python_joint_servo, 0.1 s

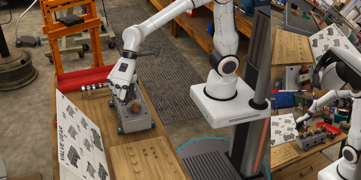R joints 3 2 116 28 53 -93, 565 87 153, 1 -1 -100, 64 76 0, 0, tips 24 54 155, 26 78 157, 10 64 90, -15 60 80, -32 60 73. Torso joints 472. Base. Camera 758 1172 958, -17 -81 -56, -97 24 -5
arm.servo_j([0.061, 0.038, 2.026, 0.487, 0.921, -1.631])
arm.gripper.move(0.000)
arm.move_thumb(0.024, 0.054, 0.155)
arm.move_index(0.026, 0.078, 0.157)
arm.move_middle(0.010, 0.064, 0.090)
arm.move_ring(-0.015, 0.060, 0.080)
arm.move_little(-0.032, 0.060, 0.073)
torso.move(0.472)
base.move(0.000, 0.000, 0.000)

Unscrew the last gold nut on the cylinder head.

arm.servo_j([0.091, 0.161, 1.883, 0.396, 1.220, -2.015])
arm.move_thumb(0.027, 0.065, 0.150)
arm.move_index(0.028, 0.068, 0.152)
arm.move_middle(0.009, 0.064, 0.090)
arm.move_ring(-0.014, 0.060, 0.080)
arm.move_little(-0.031, 0.060, 0.072)
